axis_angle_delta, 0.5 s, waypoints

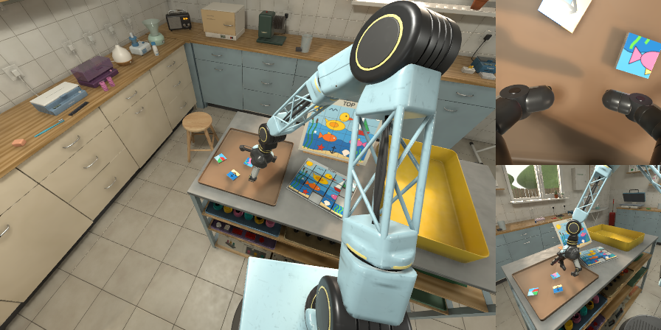R 614 264 56, 5 23 -97, 99 -13 2, 50, tips 0 -38 159, 30 124 157, 0 36 161, -30 124 157. Base. Camera 16 213 844, 62 8 -78, 14 -99 0

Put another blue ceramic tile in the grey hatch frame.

position: -0.5 9.3 -0.8; rotation: -0.02 -0.07 -1.00 26.5; gripper: 5.0; thumb: 0.0 -0.1 0.0; index: 0.0 0.0 0.0; middle: 0.0 0.0 0.0; ring: 0.0 0.2 -0.1
base: 0.0 0.0 0.0
